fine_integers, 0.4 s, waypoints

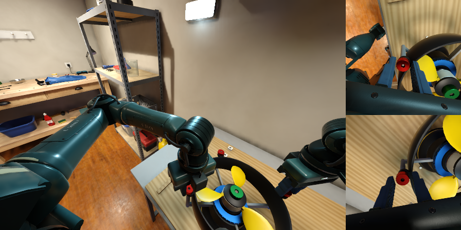R 384 -220 227, -1 3 -100, -48 88 3, 33. L 289 47 225, 1 -2 -100, 68 -73 2, 29. Base. Camera 113 32 591, 79 30 -54, 35 -94 0
38403,-21995,22720,-7742,30432,417,3331,28919,4689,22531,29050,11412,2,2907,0,0,0

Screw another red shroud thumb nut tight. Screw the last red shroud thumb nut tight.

38348,-22009,22738,-1144,31415,375,1431,28916,4684,22555,30827,4949,34,1444,1,-2,0
